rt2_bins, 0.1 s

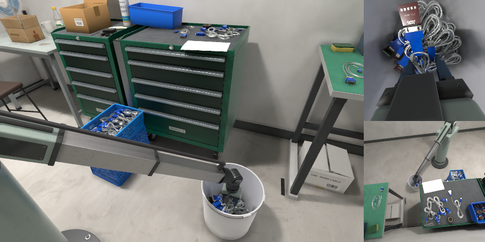R -22 -940 160, 0 0 -100, -66 -75 0, 54. Camera -539 -496 1222, 75 -27 -60, -36 -93 -4

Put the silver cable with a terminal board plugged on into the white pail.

0 128 128 126 128 128 128 135
